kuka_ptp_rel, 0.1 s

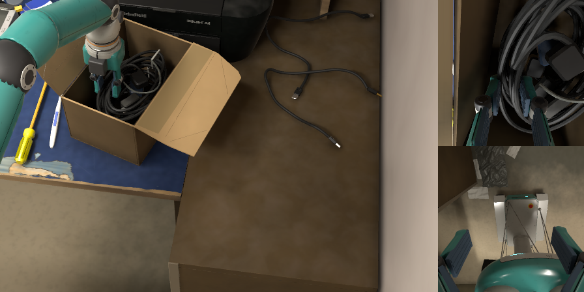R joints -38 48 66 -16 79 43, 491 80 264, 0 0 -100, 0 -100 0, 96. L joints 75 38 60 -9 63 12, 186 754 91, -5 1 -100, 99 -11 -5, 24. Torso joints 513. Camera 535 -205 1262, -7 58 -81, 99 13 1

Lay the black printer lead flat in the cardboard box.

L: PTP_REL {A1 0.02, A2 0.02, A3 -0.04, A4 0.06, A5 0.03, A6 -0.06}
L: GRIP(34.6)
